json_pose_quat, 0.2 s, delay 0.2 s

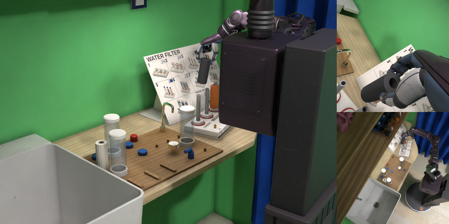R 482 -464 276, 13 6 -99, 91 39 14, 31, tips 12 17 104, 20 60 105, 5 61 105, -9 35 47, -18 35 43. Base. Camera -425 1012 733, 55 -75 -36, -81 -59 0
{"arm": {"position": [0.482, -0.464, 0.276], "rotation": [0.038, 0.549, 0.833, 0.060], "gripper": 0.031, "thumb": [0.012, 0.017, 0.104], "index": [0.020, 0.060, 0.105], "middle": [0.005, 0.061, 0.105], "ring": [-0.009, 0.035, 0.047], "little": [-0.018, 0.035, 0.043]}, "base": [0.000, 0.000, 0.000]}

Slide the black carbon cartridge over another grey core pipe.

{"arm": {"position": [0.470, -0.491, 0.257], "rotation": [0.044, 0.548, 0.833, 0.065], "gripper": 0.016, "thumb": [0.015, 0.039, 0.098], "index": [0.019, 0.049, 0.102], "middle": [0.004, 0.050, 0.101]}}
